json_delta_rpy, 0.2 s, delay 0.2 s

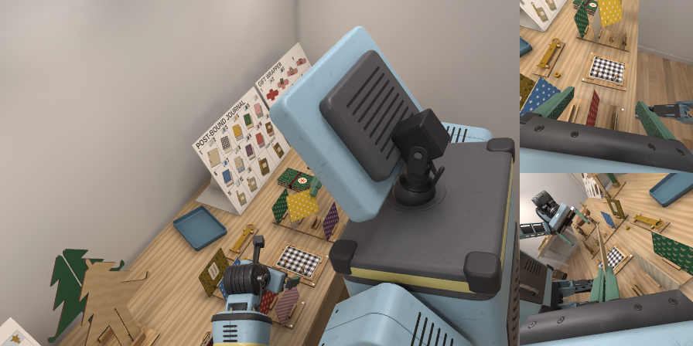R 385 -320 155, 9 88 -47, 80 -35 -49, 1. L 367 -14 130, 0 -70 -71, -100 0 1, 110. Base. Camera 21 598 1056, 40 -66 -64, -89 -46 -7

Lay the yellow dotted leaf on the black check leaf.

{"right": {"position": {"x": -16.7, "y": 24.9, "z": -4.0}, "rotation": {"roll": 5.6, "pitch": 6.6, "yaw": -10.2}, "grip": 0.00}}
